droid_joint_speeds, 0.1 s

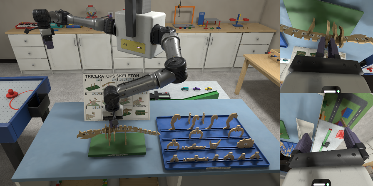R joints 106 68 -90 108 -80 102 -116, 463 -388 420, 0 0 -100, -40 -91 0, 94. L joints 82 39 -100 83 85 -75 -97, 588 243 158, 0 1 -100, 61 -79 0, 13. Torso joints 454. Base. Camera 1126 765 813, -70 -47 -53, -56 83 0

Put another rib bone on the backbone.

[0.00, 0.00, 0.00, 0.00, 0.00, -0.01, 0.00, 0.00, 0.06, 0.03, 0.03, 0.05, 0.03, -0.07, 0.01, 0.79, 0.002, 0.000, 0.000, 0.00]
